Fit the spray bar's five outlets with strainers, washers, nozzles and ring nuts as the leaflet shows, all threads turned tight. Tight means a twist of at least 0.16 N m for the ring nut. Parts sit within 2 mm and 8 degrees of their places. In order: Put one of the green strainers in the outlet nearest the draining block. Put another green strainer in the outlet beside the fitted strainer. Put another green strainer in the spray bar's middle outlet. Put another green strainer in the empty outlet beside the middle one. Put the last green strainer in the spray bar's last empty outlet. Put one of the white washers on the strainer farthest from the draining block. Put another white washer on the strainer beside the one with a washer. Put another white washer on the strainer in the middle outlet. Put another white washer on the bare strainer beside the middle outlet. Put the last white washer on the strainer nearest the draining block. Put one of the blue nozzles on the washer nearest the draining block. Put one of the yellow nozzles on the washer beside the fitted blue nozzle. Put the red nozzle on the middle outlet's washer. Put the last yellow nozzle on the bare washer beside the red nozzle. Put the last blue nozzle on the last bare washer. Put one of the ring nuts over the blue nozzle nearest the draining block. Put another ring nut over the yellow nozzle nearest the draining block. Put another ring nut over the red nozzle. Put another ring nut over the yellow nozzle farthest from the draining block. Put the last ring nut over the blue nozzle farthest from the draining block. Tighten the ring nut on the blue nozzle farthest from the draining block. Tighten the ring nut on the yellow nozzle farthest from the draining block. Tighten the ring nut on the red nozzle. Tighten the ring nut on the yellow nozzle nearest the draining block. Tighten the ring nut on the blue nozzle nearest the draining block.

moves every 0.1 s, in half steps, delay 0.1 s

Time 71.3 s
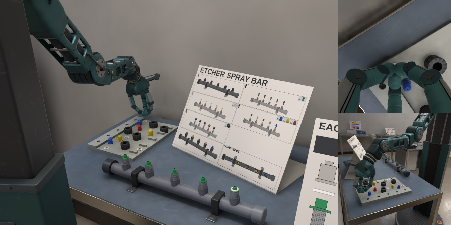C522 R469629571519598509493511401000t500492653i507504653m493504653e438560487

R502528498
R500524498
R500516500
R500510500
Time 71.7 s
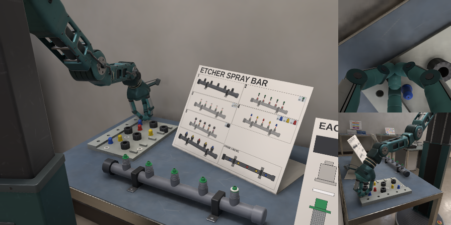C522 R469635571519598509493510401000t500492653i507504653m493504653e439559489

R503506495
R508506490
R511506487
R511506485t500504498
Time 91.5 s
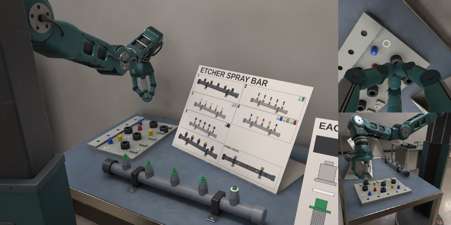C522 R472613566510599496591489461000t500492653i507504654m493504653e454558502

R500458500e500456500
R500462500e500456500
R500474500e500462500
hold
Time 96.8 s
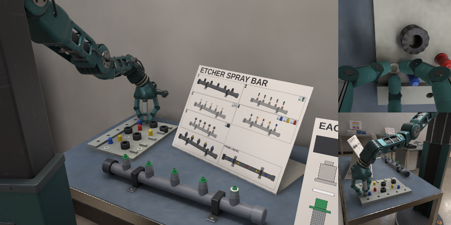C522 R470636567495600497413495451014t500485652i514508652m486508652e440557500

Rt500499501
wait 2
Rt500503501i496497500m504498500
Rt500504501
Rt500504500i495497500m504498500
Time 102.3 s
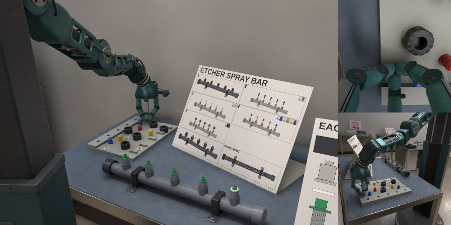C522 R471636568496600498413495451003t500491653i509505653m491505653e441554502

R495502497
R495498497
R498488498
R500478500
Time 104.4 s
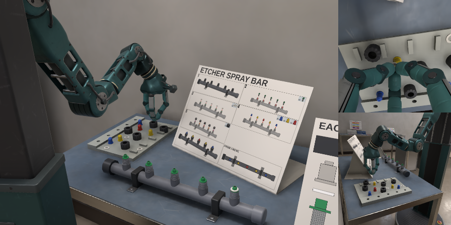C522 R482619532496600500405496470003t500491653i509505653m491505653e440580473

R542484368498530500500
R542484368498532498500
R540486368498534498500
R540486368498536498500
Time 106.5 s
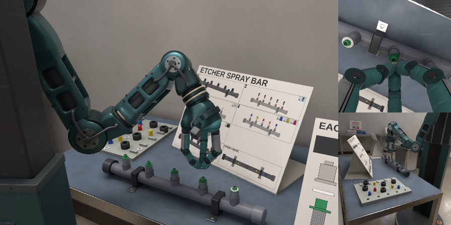C522 R515610430499600500426500568003t500491653i509505653m491505653e447588436

R500528502
R500530500
R500522500
R500516500
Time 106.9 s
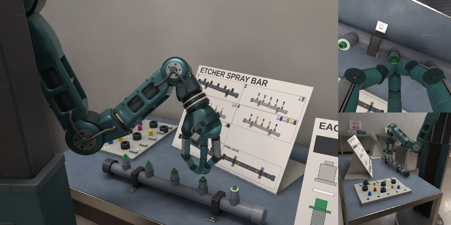C522 R515614430499600500426500568003t500491653i509505653m491505653e445588436

R500512500
R500508500
R500506500
R500504500
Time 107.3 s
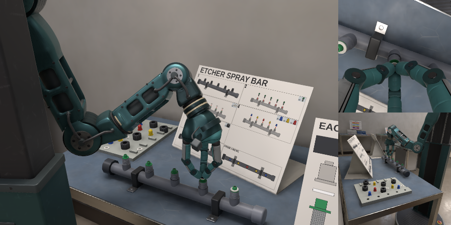C522 R515617430499600500426500568003t500491653i509505653m491505653e444589436

hold
hold
R500500500500502500500t500505497
R500500500500504500500t500503498i495497497m505497497
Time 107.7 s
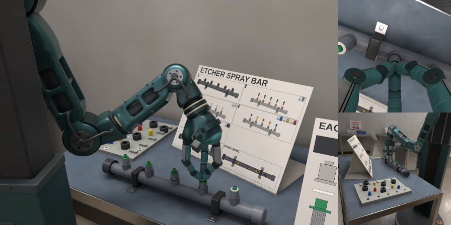C522 R515617430500600500426500568003t500491653i509505653m491505653e443589436

R500500500500506500500t500498499i500500498m500500499
R500498500t500495500i503502499m497502500
R500492500500502500500t500494501i504502500m496502500
R500484500t500496501
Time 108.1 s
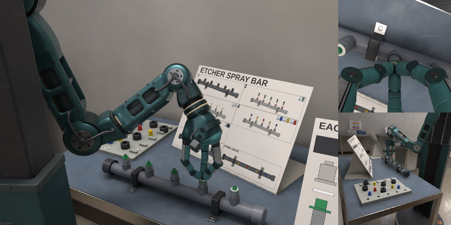C522 R515617430500600500429500570005t500489652i509505652m491505652e444588436

R500476500
R500472500
R500480500
hold
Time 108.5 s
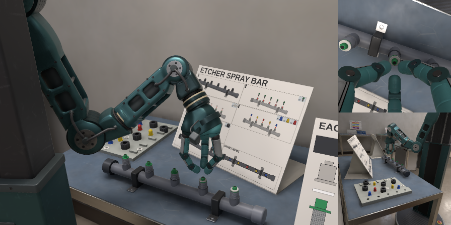C522 R515612430500600500429500570013t500485653i512507653m487507652e446588436

hold
hold
R496496509500498500500
R488492519500494500500
R477494536500486500500
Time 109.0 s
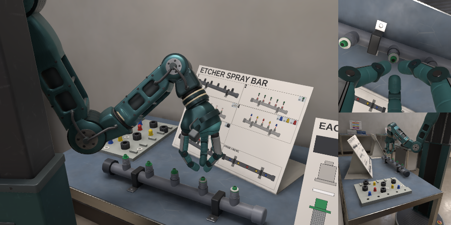C522 R514611432500600500428500569013t500485653i512507653m487507653e446588436

R467500554502478502500
R455506575502470502500
R446512590500464502500
R440516597500458502500
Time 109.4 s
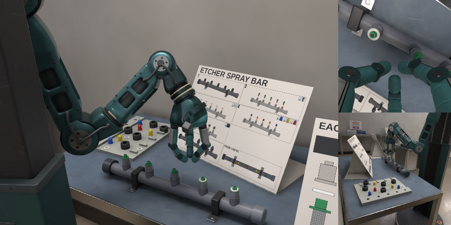C522 R508611442499600501419499558013t500485653i512507653m487507652e440589438

R437520604502454502500
R438522606503450503500
R436524607503448503500
R438524606503448503500
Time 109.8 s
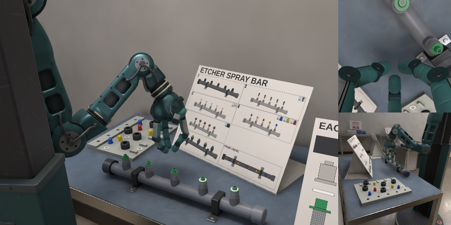C522 R492616467498600500403498523013t500485653i512507653m487507653e431591439

R436526608503448503500
R438526608503450503500
R438528606503452503500
R442526597502456502500
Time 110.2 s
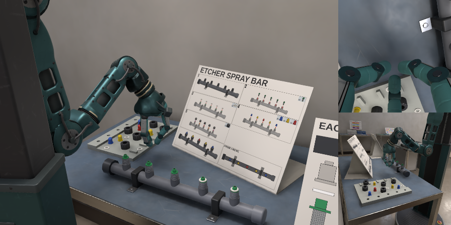C522 R478621490496600499401496485013t500485653i512507653m487507653e427591440

R449526585502464502500
R462522568503472503500
R472520549500480502500
R484518530500488502500
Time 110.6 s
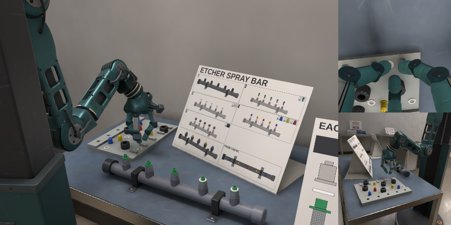C522 R468627506495600498408495461013t500485653i512507653m487507653e427591444

R493514514
R499508504
R500504500502500500500
hold
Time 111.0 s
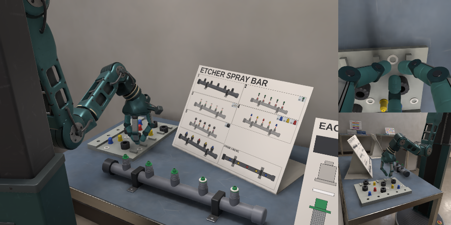C522 R467629509495600498410494458013t500485653i512507653m487507653e427590446

hold
R500512500
R500526502
R500530500
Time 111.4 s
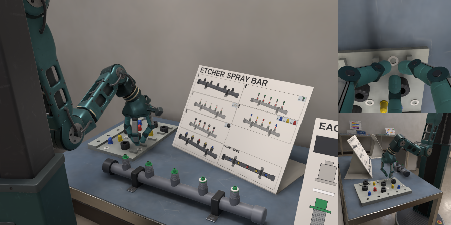C522 R467631509495600498410495458013t500485653i512507653m487507653e427590445

R500526500
R500518500
R500512500
hold
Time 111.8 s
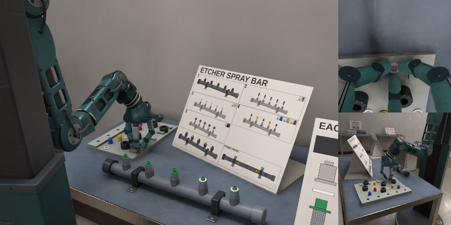C522 R467636509495600498410495458012t500486652i512507653m487507653e427591444

hold
Rt500502500i497499500m502499500
Rt500504500i496497500m504497500
Rt500504500i495497500
Rt500505500i495497500m505497500
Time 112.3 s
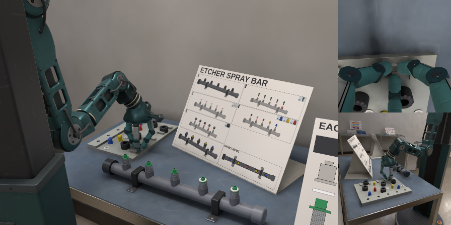C522 R467636509496600499409495458009t500487652i511506653m489507653e427591444

Rt500505500i495497500m505497500
Rt500506499i499500499m501500499
Rt500502499i496498498m504498498
Rt500505497i492495495m508495495
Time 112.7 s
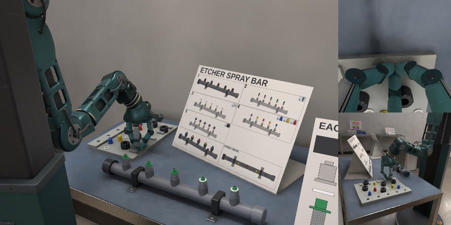C522 R467635509496600499409496458003t500491653i508505654m491505654e427591444

Rt500506497i490494495m509495495
R498502498
R498498498
R498490498
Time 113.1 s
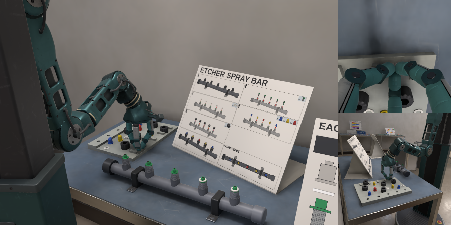C522 R467635509495600498410495458003t500491653i508505654m491505653e427591444

R500480500
R500472500
R500470500
R500480500
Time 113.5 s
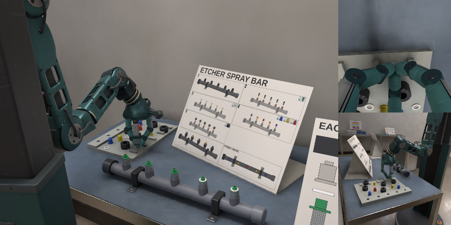C522 R467632509495600498410495458003t500491653i508505654m491505653e427591445

hold
hold
hold
R503492495
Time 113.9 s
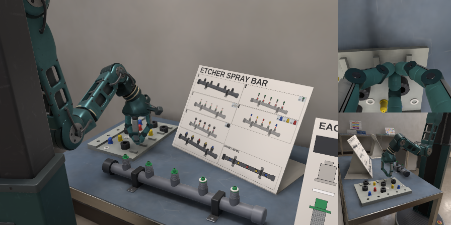C522 R467629509495600498410495458003t500491653i508505654m491505653e427590445

R507482484500504500500
R515476466500510500500
R523474448500516498500
R531470430500522498500
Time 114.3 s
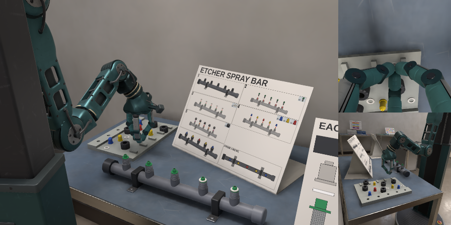C522 R469625504495600499408495462003t500491653i508505654m491505653e427591444

R536468414500530498500
R542466405500536498500
R545466398500538498500
R546468393500542498500
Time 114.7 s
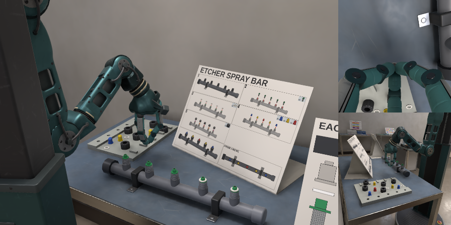C522 R478618485496600500401496484003t500491653i508505654m491505653e425591438

R546470392498544498500
R548470391497546497500
R548472393497546497500
R544476402497542497500
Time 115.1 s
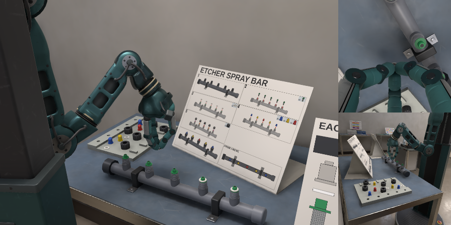C522 R488612462498600501402498517003t500491653i508505654m491505653e425591436

R539480416498536498500
R532488431496528499500
R525494447496522499500
R513504468498514498500
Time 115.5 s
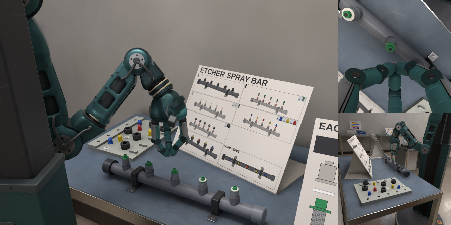C522 R495608445499600501409499541003t500491653i508505654m491505653e430591436

R505510487
hold
R500502500
hold
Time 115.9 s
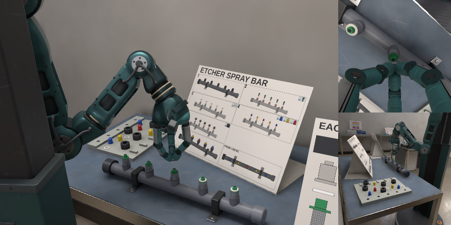C522 R497609442500600500411499545003t500491653i508505654m491505653e430591436

hold
R502516502
R502530502
R502530500
R502520500
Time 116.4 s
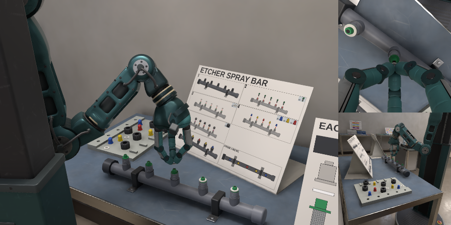C522 R497613442499600500411500545003t500491653i508505654m491505653e429591435

R500514500
R498512500
R500508500
R500506500
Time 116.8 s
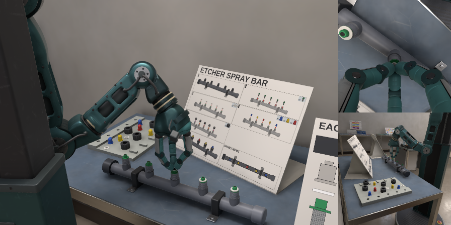C522 R497616442500600500411500545003t500491653i508505654m491505653e426591435

R500504500
hold
hold
R500500500500502500500t500505497i491495494
